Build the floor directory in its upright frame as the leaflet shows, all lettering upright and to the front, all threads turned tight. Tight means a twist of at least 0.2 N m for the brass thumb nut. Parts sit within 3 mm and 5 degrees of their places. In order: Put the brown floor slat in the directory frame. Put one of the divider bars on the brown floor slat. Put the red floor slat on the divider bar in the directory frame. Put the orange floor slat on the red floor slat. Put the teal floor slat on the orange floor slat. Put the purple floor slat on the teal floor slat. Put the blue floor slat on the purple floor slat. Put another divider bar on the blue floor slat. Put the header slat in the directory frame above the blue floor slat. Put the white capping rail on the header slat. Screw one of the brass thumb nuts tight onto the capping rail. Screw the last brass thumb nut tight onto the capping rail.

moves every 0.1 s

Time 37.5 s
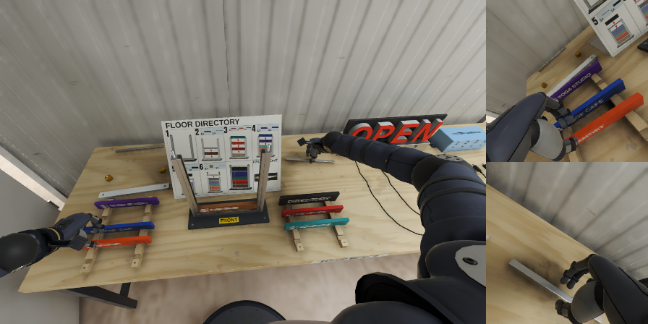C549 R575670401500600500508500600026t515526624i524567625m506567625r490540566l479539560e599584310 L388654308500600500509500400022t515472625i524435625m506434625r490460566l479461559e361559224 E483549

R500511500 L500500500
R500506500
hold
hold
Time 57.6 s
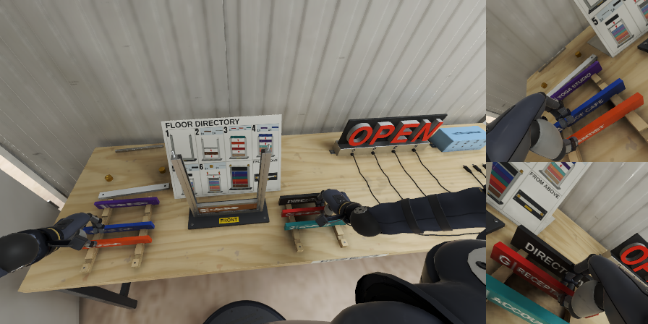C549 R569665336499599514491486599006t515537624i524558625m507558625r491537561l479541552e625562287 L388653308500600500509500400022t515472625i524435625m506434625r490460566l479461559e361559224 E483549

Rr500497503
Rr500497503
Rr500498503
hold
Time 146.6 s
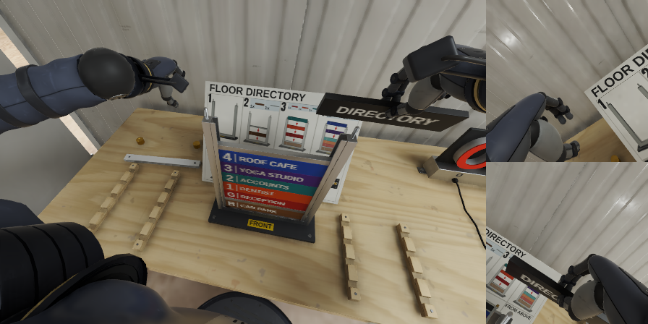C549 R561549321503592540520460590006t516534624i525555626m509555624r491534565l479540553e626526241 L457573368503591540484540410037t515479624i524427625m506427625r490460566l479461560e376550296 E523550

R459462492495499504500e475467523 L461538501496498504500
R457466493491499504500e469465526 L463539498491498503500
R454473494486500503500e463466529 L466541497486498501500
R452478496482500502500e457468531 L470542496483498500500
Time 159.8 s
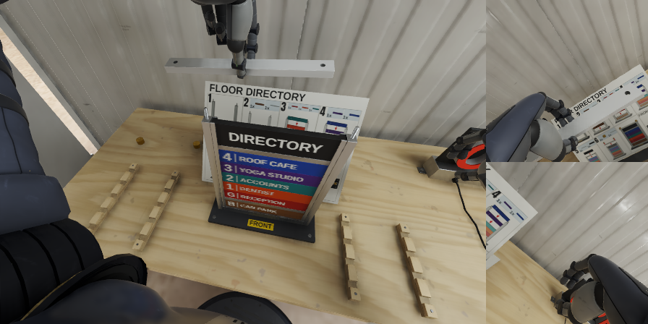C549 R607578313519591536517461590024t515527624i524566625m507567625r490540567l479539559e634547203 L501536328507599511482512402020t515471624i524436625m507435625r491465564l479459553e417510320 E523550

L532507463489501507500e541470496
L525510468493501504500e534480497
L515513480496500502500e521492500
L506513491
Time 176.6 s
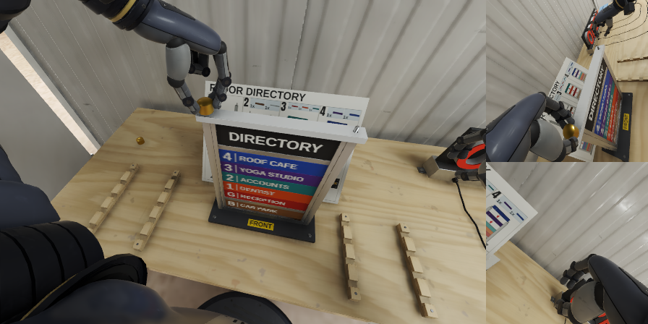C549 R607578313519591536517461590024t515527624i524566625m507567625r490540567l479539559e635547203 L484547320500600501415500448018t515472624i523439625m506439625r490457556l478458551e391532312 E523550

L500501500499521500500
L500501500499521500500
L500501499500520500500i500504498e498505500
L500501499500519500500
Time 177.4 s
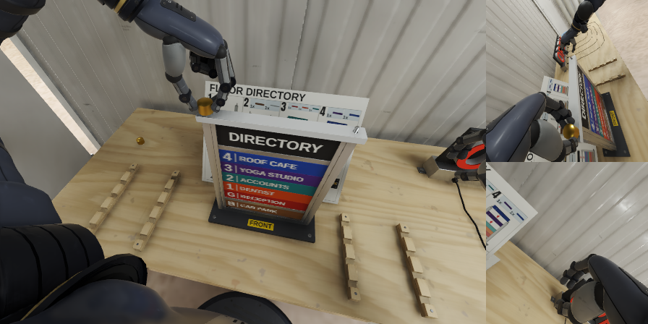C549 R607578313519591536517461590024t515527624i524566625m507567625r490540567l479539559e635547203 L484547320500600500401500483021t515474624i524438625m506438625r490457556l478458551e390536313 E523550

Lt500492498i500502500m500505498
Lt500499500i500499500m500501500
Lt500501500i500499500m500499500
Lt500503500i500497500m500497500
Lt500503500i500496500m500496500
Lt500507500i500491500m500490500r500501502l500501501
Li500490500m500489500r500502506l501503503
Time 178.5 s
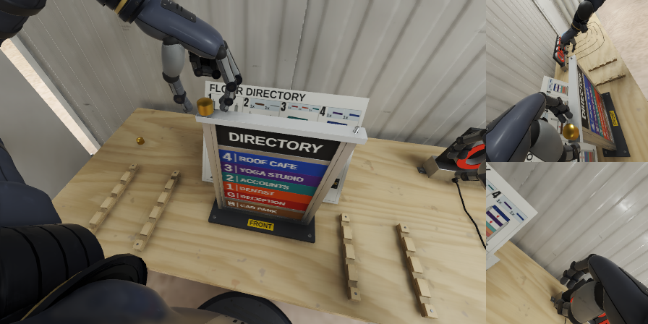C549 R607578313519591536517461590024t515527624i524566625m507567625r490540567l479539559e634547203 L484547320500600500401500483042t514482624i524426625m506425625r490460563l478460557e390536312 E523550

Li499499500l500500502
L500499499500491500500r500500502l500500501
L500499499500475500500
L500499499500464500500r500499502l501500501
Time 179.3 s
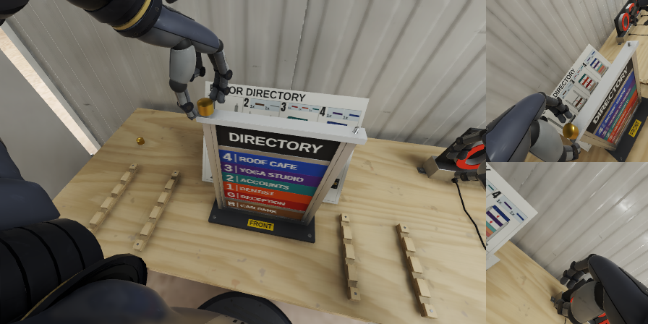C549 R607578313519591536517461590024t515527624i524566625m507567625r490540567l479539559e635547203 L484547320500600500446500416042t515482624i523425625m506425625r490460566l479460559e394527313 E523550

L500499499500460501500e525467506
L500499500500468501500
L500499500501484500500
L500500500500496500500
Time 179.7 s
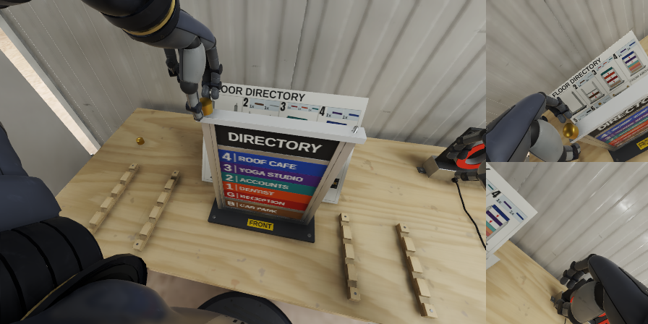C549 R607578313519591536517461590024t515527624i524566625m507567625r490540567l479539559e634547204 L484546320500600501479501402042t515482624i523425625m506425625r490460566l479461559e402516315 E523550

hold
hold
Lr500506498
hold
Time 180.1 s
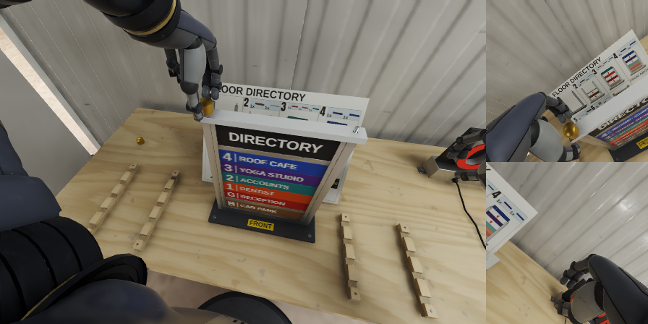C549 R607578313519591536517461590024t515527624i524566625m507567625r490540567l479539559e634547203 L484546319500600500479500402042t515482624i523425625m506425625r490463566l479461559e402516315 E523550

Lr500505499
hold
hold
hold
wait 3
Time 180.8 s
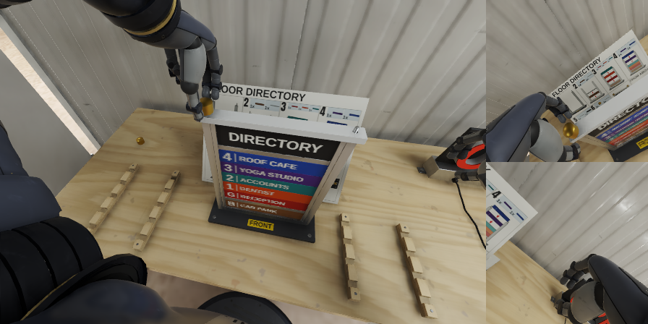C549 R607578313519591536517461590024t515527624i524566625m507567625r490540567l479539559e634547203 L484546319500600500479500402042t515482624i523425625m506425625r490466565l479461559e402516315 E523550

L496500511
L493500522
L494501523
L498500519
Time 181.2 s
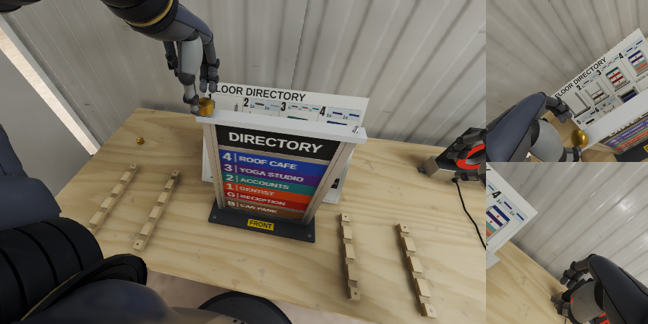C549 R607578313519591536517461590024t515527624i524566625m507567625r490540567l479539559e635547204 L482546326500600500479500402048t514488625i523425625m506425625r490466565l479461559e400520315 E523550

L505500516t501494500
L512500513
L516500506
L517500499
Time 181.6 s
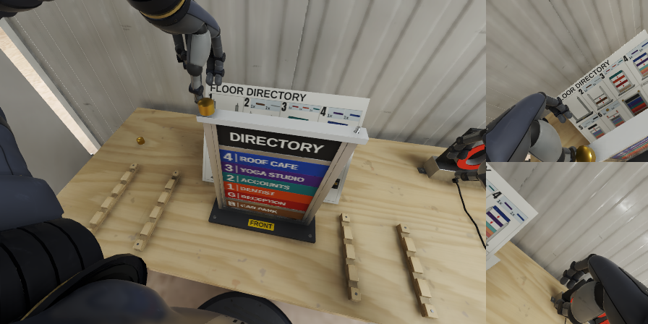C549 R607578313519591536517461590024t515527624i524566625m507567625r490540567l479539559e635547203 L485546331500600500479500402042t508482624i523425625m506425625r490466565l479461559e403520317 E523550

L515500491
L511500485
L503501482
L496501481
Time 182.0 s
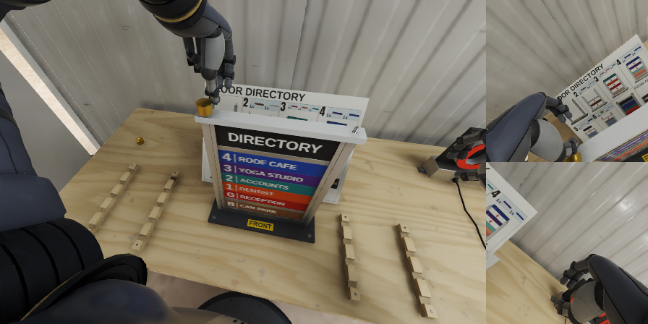C549 R607578313519591536517461591024t515527624i524566625m507567625r490540567l479539559e634547203 L489546327500600500479500402034t516473623i523425625m506425625r490466565l479461559e406517318 E523550

L488501486
L484501492
L483501500
L484501507
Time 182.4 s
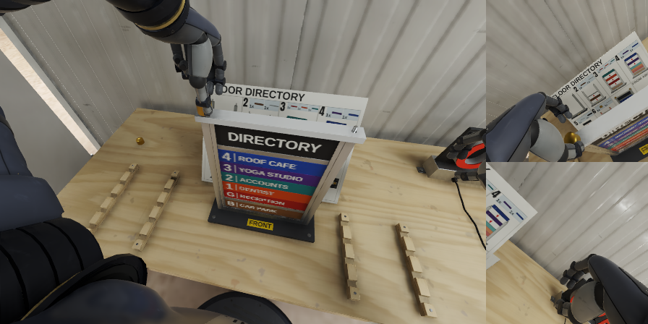C549 R607578313519591536517461590024t515527624i524566625m507567625r490540567l479539559e634547204 L484546324500600500480500402045t521484625i523425625m506425625r490466565l479461559e402519317 E523550

L489501514
L496500518e495504498
L505500517
L512500513
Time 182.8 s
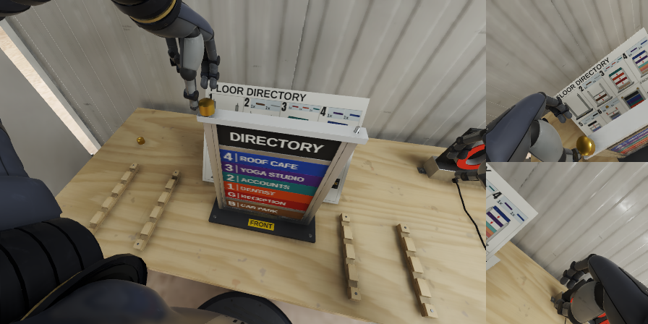C549 R607578313519591536517461590024t515527624i524566625m507567625r490540567l479539559e635547203 L483547329500600500479500402049t511488625i523425625m506425625r490466565l479461559e401521316 E523550

L516500505
L518500498
L516500491
R502500498 L511500485
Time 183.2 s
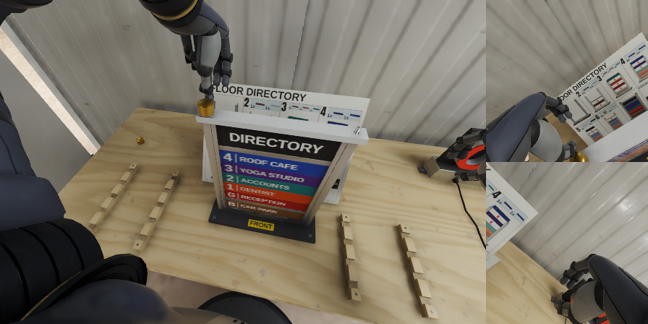C549 R607578313519591536517461591024t515527624i524566625m507567625r490540567l479539559e635547203 L488546330500600500479500402036t511475623i523425625m506425625r490466565l479461559e406518318 E523550

R500500499 L502501482
L494501482
L488501486
L484501492
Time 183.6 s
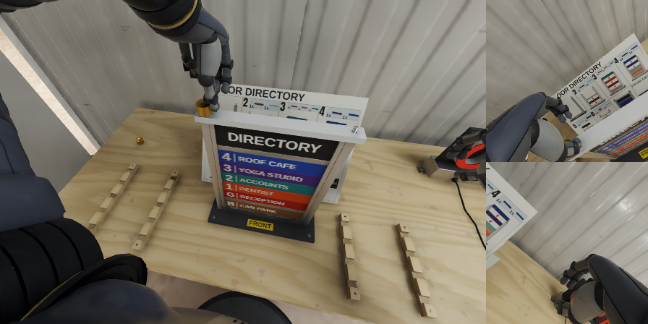C549 R607578313519591536517461590024t515527624i524566625m507567625r490540567l479539559e634547203 L487547324500600500479500402037t520477624i523425625m506425625r490466565l479461559e405517317 E523550

L483500500
R499499500 L484500508
L489501514
L496501517
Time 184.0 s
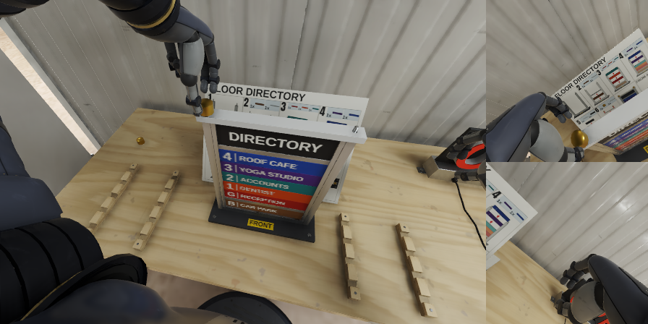C549 R607578313519591536517461590024t515527624i524566625m507567625r490540567l479539559e635547204 L482547326500600500479500402050t516489625i523425625m506425625r490466565l479461559e401521316 E523550

L505501516
L512500513
L516500506e511491504
L518500499
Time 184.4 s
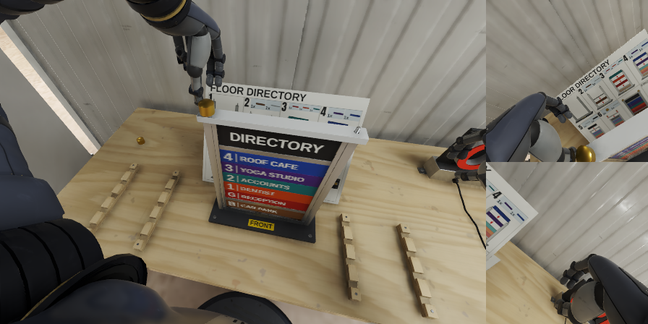C549 R607578313519591536517461590024t515527624i524566625m507567625r490540567l479539559e635547203 L485547331500600500479500402042t507482624i523425625m506425625r490466565l479461559e403520317 E523550

L516500491
L511500485
L502501482
L494501482
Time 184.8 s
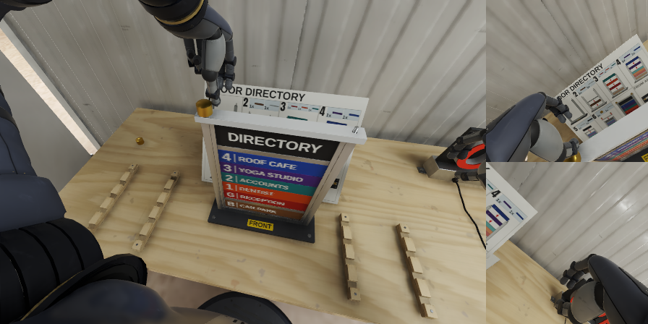C549 R607578313519591536517461591024t515527624i524566625m507567625r490540567l479539559e634547203 L489547327500600500479500402035t517475624i523425625m506425625r490466565l479461559e406517318 E523550

L488500486
L484500492
L483501500
L484501508
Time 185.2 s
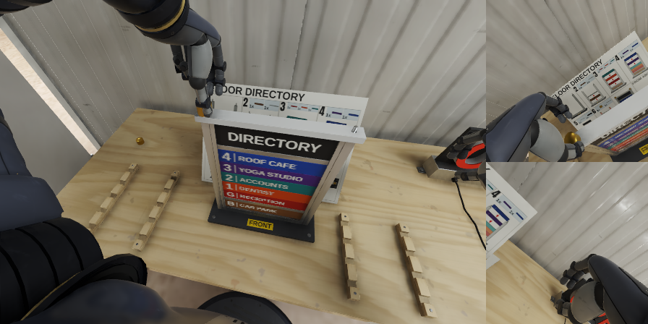C549 R607578313519591536517461590024t515527624i524566625m507567625r490540567l479539559e634547204 L484547324500600500479500402045t521484625i523425625m506425625r490466565l479461559e402518316 E523550

L489501514
L496501517
L505501516
L512500513
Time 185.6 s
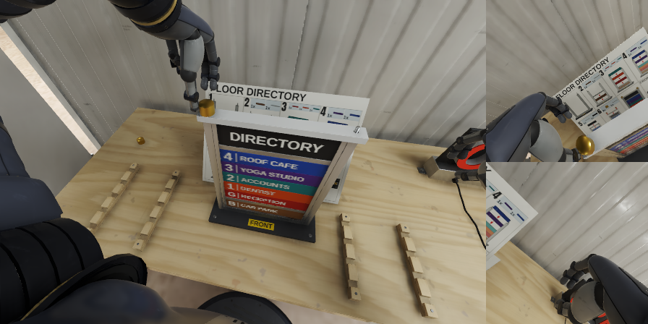C549 R607578313519591536517461590024t515527624i524566625m507567625r490540567l479539559e635547203 L483547329500600500479500402049t510488624i523425625m506425625r490466565l479461559e401521316 E523550

L516500506
L518500499
L516500491
L511500485
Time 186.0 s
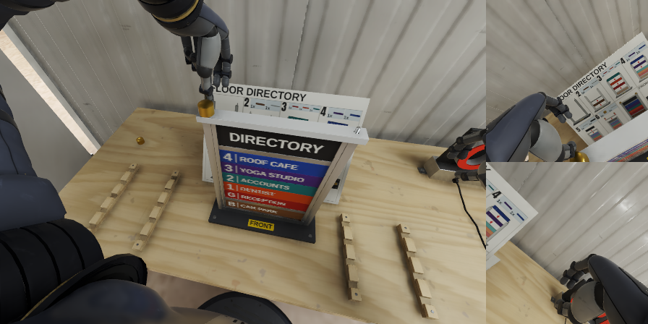C549 R607578313519591536517461591024t515527624i524566625m507567625r490540567l479539559e635547203 L488547330500600500479500402037t509477623i523425625m506425625r490466565l479461559e406519318 E523550

L503501482
L494501482e497494494
L487500487
L484500492
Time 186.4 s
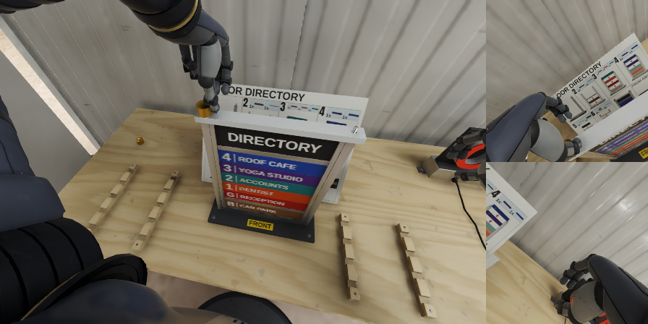C549 R607578313519591536517461590024t515527624i524566625m507567625r490540567l479539559e634547203 L487547324500600500480500402037t521477624i523425625m506425625r490466565l479461559e404517317 E523550

L483501500
L484501508
L489501514
L496500517
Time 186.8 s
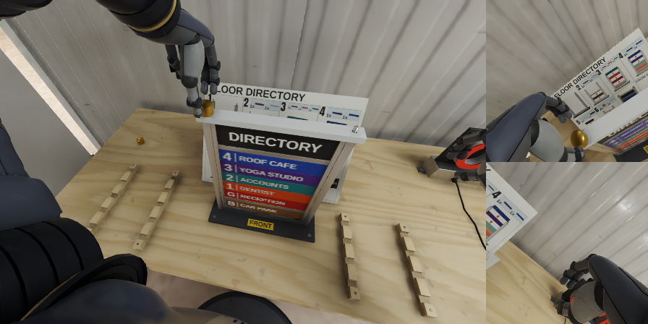C549 R607578313519591536517461590024t515527624i524566625m507567625r490540567l479539559e635547204 L482547326500600500479500402050t516490625i523425625m506425625r490466565l479461559e400521316 E523550

L505500516
L512500513
L516500506
L517500499
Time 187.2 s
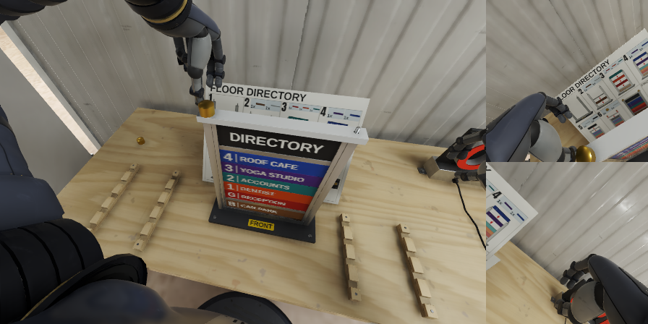C549 R607578313519591536517461590024t515527624i524566625m507567625r490540567l479539559e635547203 L485547331500600500479500402043t507482624i523425625m506425625r490466565l479461559e403521317 E523550

R501500499 L516500491
L511501485
L503501481
L495500482
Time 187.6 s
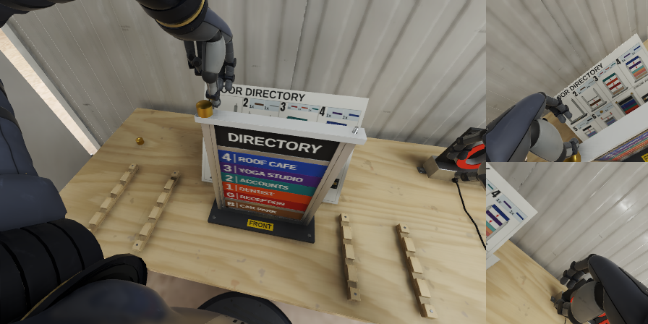C549 R607578313519591536517461591024t515527624i524566625m507567625r490540567l479539559e634547203 L489547327500600500479500402035t517475624i523425625m506425625r490466565l479461559e406518318 E523550

L488500486
L485500492
L488501496
hold
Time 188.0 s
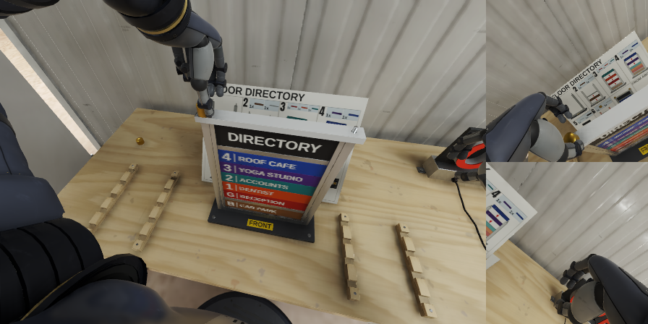C549 R607578313519591536517461590024t515527624i524566625m507567625r490540567l479539559e634547203 L485547323500600500480500402041t522481625i523425625m506425625r490466565l479461559e403518317 E523550

hold
hold
L495500505
L490499509
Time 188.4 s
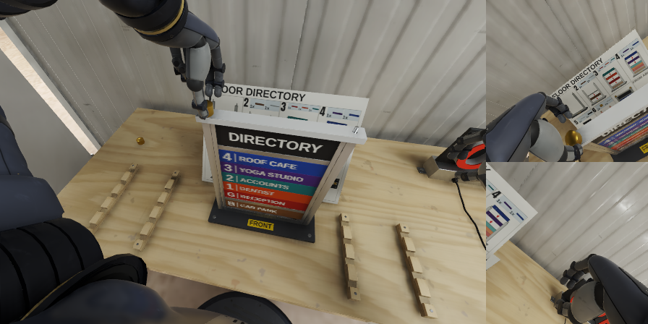C549 R607578313519591536517461590024t515527624i524566625m507567625r490540567l479539559e634547203 L484547324500600500479500402046t518486625i523425625m506425625r490466565l479461559e402519317 E523550

R499500501 L491500514e490506495
L496500517
L505500516
L512500513
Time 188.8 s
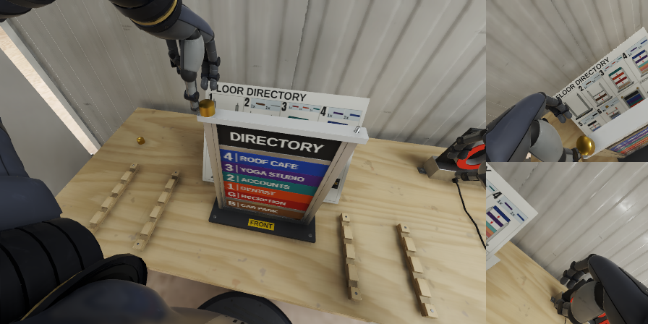C549 R607578313519591536517461590024t515527624i524566625m507567625r490540567l479539559e635547203 L483547329500600500479500402048t511488624i523425625m506425625r490466565l479461559e401521316 E523550

L516500506
L518500499
R501500499 L516500491
L511500485
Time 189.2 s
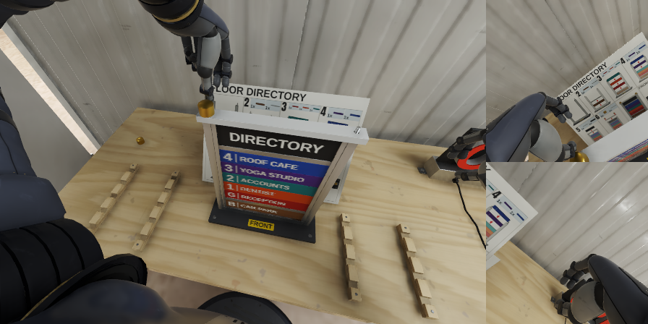C549 R607578313519591536517461591024t515527624i524566625m507567625r490540567l479539559e635547203 L488547330500600500479500402036t511475623i523425625m506425625r490466565l479461559e406518318 E523550

L502500482
R499499499 L495500482
L488501486
L484501492
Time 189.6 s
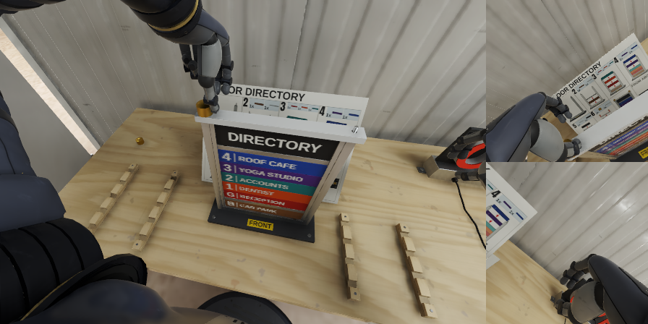C549 R607578313519591536517461590024t515527624i524566625m507567625r490540567l479539559e634547203 L487547324500600500480500402037t521476624i523425625m506425625r490466565l479461559e405517318 E523550

L483501500
L483501506
L486501512
L490502516
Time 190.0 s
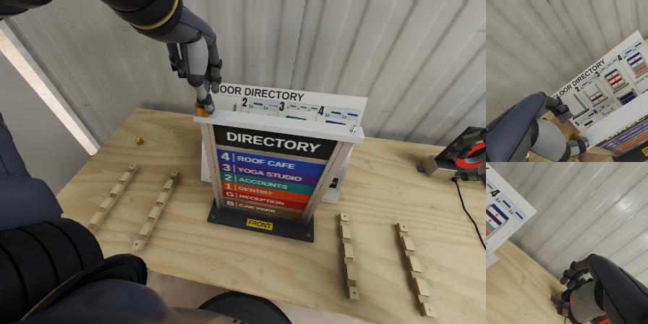C549 R607578313519591536517461590024t515527624i524566625m507567625r490540567l479539559e633547204 L483547326500600500480500402044t533483624i523425625m506425625r490466565l479461559e400520317 E523550

L497502517
L502502515
L506502510
L508502505e509493503
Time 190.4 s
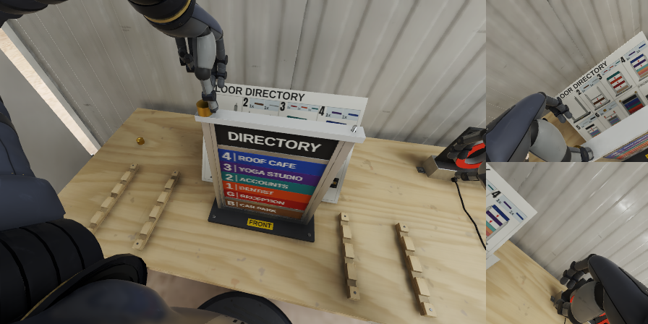C549 R607578313519591536517461590024t515527624i524566625m507567625r490540567l479539559e634547204 L486547330500600500480500402056t529496624i523425625m506425625r490466565l479461559e403520319 E523550

L508502498
L505501491
L500501486
L495500485
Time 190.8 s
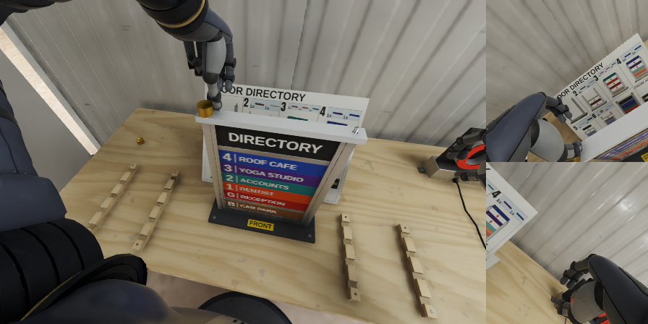C549 R607578313519591536517461591024t515527624i524566625m507567625r490540567l479539559e634547203 L489547327500600500480500402039t519479624i523425625m506425625r490466565l479461559e406517318 E523550

L489500487
L485500492
L488501496
hold
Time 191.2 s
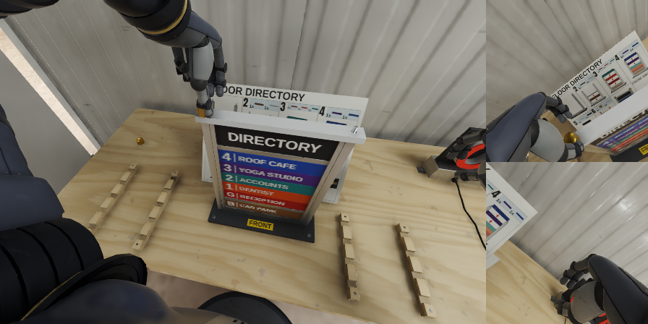C549 R607578313519591536517461590024t515527624i524566625m507567625r490540567l479539559e634547204 L485547323500600500480500402042t521482625i523425625m506425625r490466565l479461559e403518317 E523550

L497500501
hold
L500500500t497499499i500503500m500503500r500494501
L498500496t498491499m500503499
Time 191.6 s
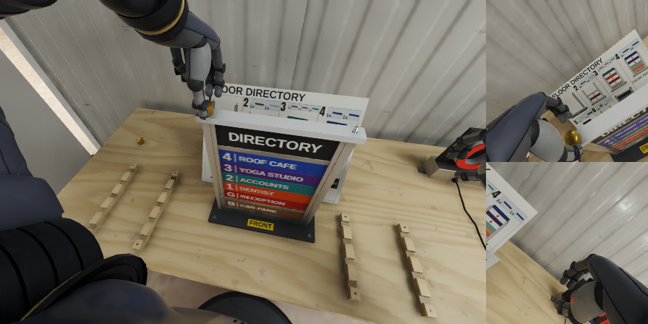C549 R607578313519591536517461590024t515527624i524566625m507567625r490540567l479539559e634547203 L485547323500600500480500402044t517485625i523425625m506425625r490465565l479461559e403519317 E523550

L497500492t499479496i500507499m500508498r500496499l500500498
L498500490t501470492i499512498m499512496r500500497
L499500491t501477493i499509498m499509497r500500497l500500497
L499499495t498508502i501495502m500494503r500499501l500500502
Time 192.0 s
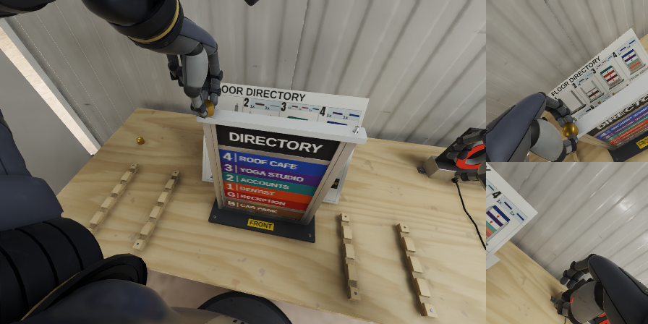C549 R607578313519591536517461590024t515527624i524566625m507567625r490540567l479539559e635547204 L484548319500600500479500402019t516468622i523434624m506434623r490461563l479461557e403518316 E523550

Lt498513503i501492502m501492503r500500502l500500502
L500499499t498515503i501493502m501493503r500500502
Lt500504500i500498500m500498500r500499501l500500501
Lm500501500
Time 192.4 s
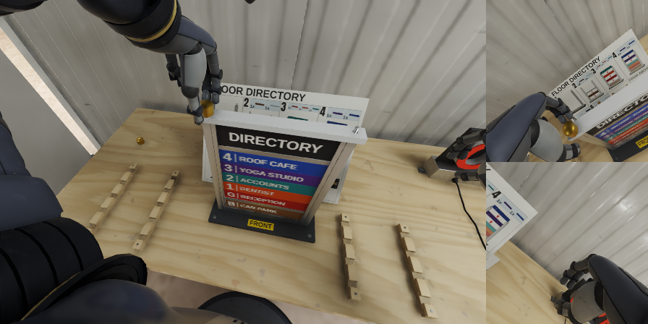C549 R607578313519591536517461590024t515527624i524566625m507567625r490540567l479539559e634547203 L484547319500600500479500402039t515481625i524427626m506427626r491460566l479461559e403517316 E523550

Lt501497499i500501499
Lt500494500i500506500m500506500
Lt500495500i500505500
Lt500496500i500505500m500506499
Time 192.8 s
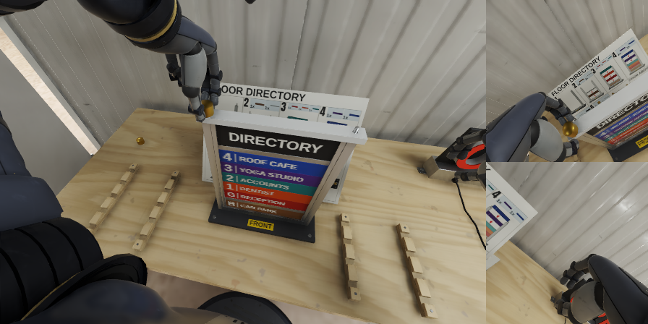C549 R607578313519591536517461590024t515527624i524566625m507567625r490540567l479539559e635547203 L484547319500600500479500402029t515476624i524431625m506431626r491460566l479461560e403517316 E523550

Lt500496500i500505500m500501499
Li500505500
Lt500496500i499500500
Lt500496500i500499499
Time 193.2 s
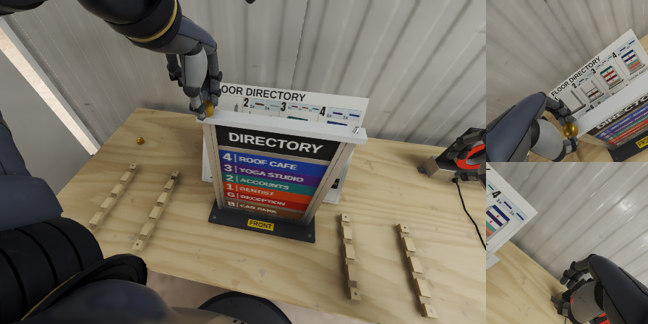C549 R607578313519591536517461590024t515527624i524566625m507567625r490540567l479539559e634547203 L484547319500600500479500402024t515471624i524433626m506431625r491460566l479461560e403517316 E523550

Lt500496500
Lt500496500m500500501
Lt500496500
Lt500494498i499503500m500504499
Lt502481493i498510498m499511496r499500497l500500498
Lt503470486i498516495m499517493
Lt504468484i498517494m499517492r500500497l501500497
